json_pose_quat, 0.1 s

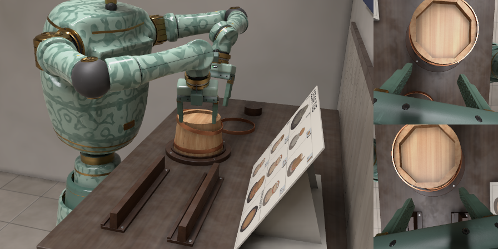R 465 -67 146, -13 28 -95, 89 45 1, 85. L 421 100 147, 1 -31 -95, -100 -5 1, 85. Base. Camera 1056 -1100 586, -48 80 -36, 85 52 2
{"right": {"position": [0.465, -0.067, 0.146], "rotation": [0.130, -0.519, -0.840, -0.084], "gripper": 0.085}, "left": {"position": [0.421, 0.100, 0.147], "rotation": [0.111, 0.717, -0.679, 0.109], "gripper": 0.085}, "base": [0.000, 0.000, 0.000]}

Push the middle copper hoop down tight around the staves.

{"right": {"position": [0.457, -0.053, 0.138], "rotation": [0.131, -0.517, -0.842, -0.084]}, "left": {"position": [0.422, 0.086, 0.139]}}
